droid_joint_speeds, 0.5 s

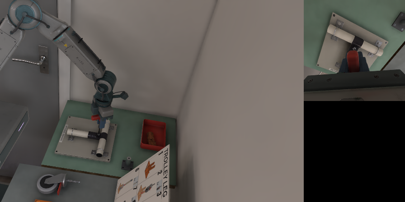R joints -54 34 -41 111 30 47 143, 494 180 109, 0 0 -100, 55 -83 0, 17. Torso joints 499. Base. Camera 622 -705 1041, 5 76 -65, 98 10 19

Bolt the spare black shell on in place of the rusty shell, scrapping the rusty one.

[0.38, -0.13, 0.53, 0.01, -0.40, -0.10, -1.75, 1.00, 0.000, 0.000, 0.000, 0.000]
